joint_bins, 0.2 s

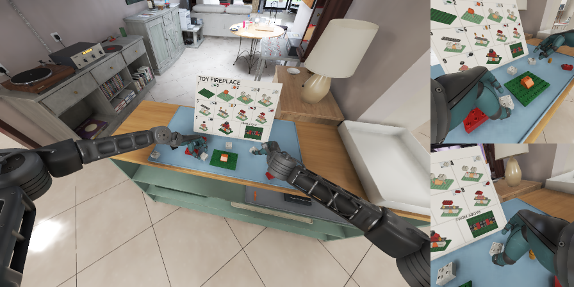R joints 72 38 -88 93 24 -55 131, 690 -105 55, 42 54 -73, 78 -63 -1, 36, tips 15 12 124, 15 81 125, 7 44 74, -10 40 66. L joints 92 49 -114 85 129 -26 -1, 615 164 40, -19 -49 -85, -93 36 -1, 25, tips 15 -19 124, 15 -74 125, 6 -44 75, -10 -40 66. Torso joints 339. Base. Camera 234 16 617, 61 13 -78, 21 -98 0

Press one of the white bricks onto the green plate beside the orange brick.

128 128 128 128 128 128 128 95 128 128 128 128 128 128 128 128 128 128 128 128 125 127 128 128 127 131 128 67 128 128 128 128 128 128 128 128 128 128 128 128 128 128 128 128
